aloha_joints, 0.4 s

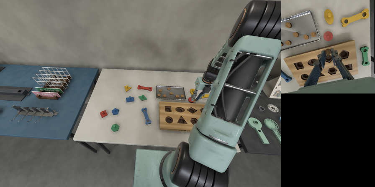R joints 21 41 -5 103 4 36 -29, 482 -210 103, 0 -1 -100, 1 -100 1, 22. Torso joints 361. Base. Camera -5 140 750, 61 4 -79, 7 -100 0
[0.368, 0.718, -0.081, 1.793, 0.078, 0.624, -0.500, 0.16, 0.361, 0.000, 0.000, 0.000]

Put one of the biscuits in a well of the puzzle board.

[0.560, 0.629, -0.072, 2.003, 0.065, 0.509, -0.681, 0.15, 0.361, 0.000, 0.000, 0.000]
